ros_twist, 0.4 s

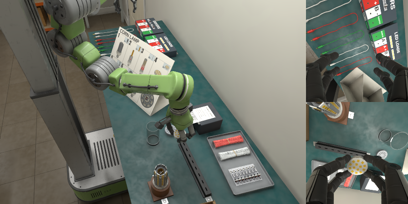R 346 -472 963, 12 4 -99, -26 97 1, 25, tips 19 -20 146, 18 22 146, -18 21 146, -18 -20 146. L 370 437 1039, 8 -7 -99, 92 -39 10, 80, tips 18 48 147, 18 -48 147, -18 -48 147, -18 48 147. Base. Camera 100 -925 1656, 21 66 -72, 95 -31 -1

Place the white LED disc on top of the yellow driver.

right_twist: {linear: {x: -0.079, y: -0.074, z: 0.004}, angular: {x: -0.01, y: 0.00, z: -0.02}}
right_gripper: {position: 0.011}
right_thumb: {thumb_x: 0.000, thumb_y: 0.000, thumb_z: 0.000}
right_index: {index_x: 0.000, index_y: 0.000, index_z: 0.000}
right_middle: {middle_x: 0.000, middle_y: 0.000, middle_z: 0.000}
right_ring: {ring_x: 0.000, ring_y: 0.000, ring_z: 0.000}
left_twist: {linear: {x: 0.000, y: 0.000, z: 0.000}, angular: {x: 0.00, y: 0.00, z: 0.00}}
left_gripper: {position: 0.080}
left_thumb: {thumb_x: 0.000, thumb_y: 0.000, thumb_z: 0.000}
left_index: {index_x: 0.000, index_y: 0.000, index_z: 0.000}
left_middle: {middle_x: 0.000, middle_y: 0.000, middle_z: 0.000}
left_ring: {ring_x: 0.000, ring_y: 0.000, ring_z: 0.000}
cmd_vel: {linear: {x: 0.000, y: 0.000}, angular: {z: 0.000}}
